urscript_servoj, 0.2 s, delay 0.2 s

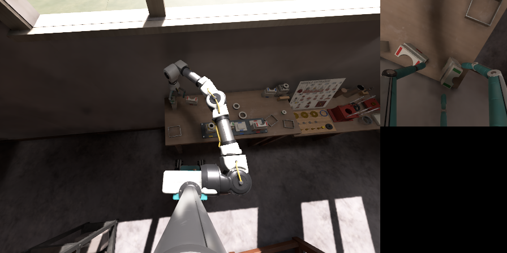R joints 97 -5 -110 39 -72 80 132, 664 124 149, 6 0 -100, -1 100 0, 109, tips 0 -61 199, 53 30 200, -52 30 199. Torso joints 401. Base. Camera 47 -2 1060, 36 0 -93, 1 -100 0
servoj([1.7010, -0.0900, -1.9255, 0.6859, -1.2571, 1.3898, 2.2967])
rq_move(97)
set_thumb([0.000, -0.061, 0.199])
set_index([0.053, 0.030, 0.200])
set_middle([-0.052, 0.030, 0.199])
set_torso([0.401])
set_base([0.000, 0.000, 0.0000])

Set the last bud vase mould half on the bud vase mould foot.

servoj([1.6662, -0.0951, -1.9368, 0.6699, -1.2685, 1.3621, 2.2884])
set_base([0.000, 0.000, 0.0002])
